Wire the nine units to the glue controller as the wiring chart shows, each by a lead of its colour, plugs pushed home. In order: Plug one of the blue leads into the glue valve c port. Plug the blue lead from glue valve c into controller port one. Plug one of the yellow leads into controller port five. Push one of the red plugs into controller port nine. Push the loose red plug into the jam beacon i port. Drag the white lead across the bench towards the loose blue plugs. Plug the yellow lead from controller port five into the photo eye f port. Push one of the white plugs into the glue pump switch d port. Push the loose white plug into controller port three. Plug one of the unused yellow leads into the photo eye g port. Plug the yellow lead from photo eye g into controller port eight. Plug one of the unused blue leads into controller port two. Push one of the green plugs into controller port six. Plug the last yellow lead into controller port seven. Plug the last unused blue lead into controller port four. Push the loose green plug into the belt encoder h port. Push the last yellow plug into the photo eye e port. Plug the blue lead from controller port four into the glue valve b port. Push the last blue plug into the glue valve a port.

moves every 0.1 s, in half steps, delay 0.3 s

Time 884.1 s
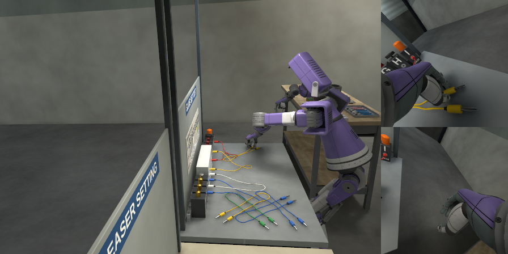C519 R669673813500600500433500574026t515526624i524567625m506567625r490540566e761629790 L605725770503600504584500445008t514466624i524443626m506442625r490460563e601646689

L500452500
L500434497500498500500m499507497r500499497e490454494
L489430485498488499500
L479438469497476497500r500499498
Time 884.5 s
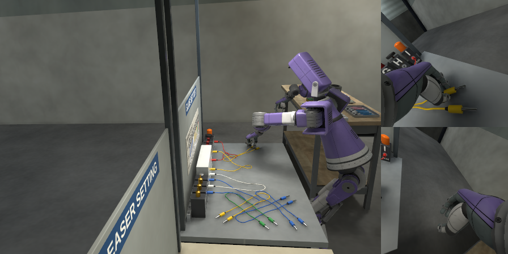C519 R669673813500600500433500574026t515526624i524567625m506567625r490540566e761629790 L606723770503600504584500445008t515466624i525443626m507442625r490460560e601645689

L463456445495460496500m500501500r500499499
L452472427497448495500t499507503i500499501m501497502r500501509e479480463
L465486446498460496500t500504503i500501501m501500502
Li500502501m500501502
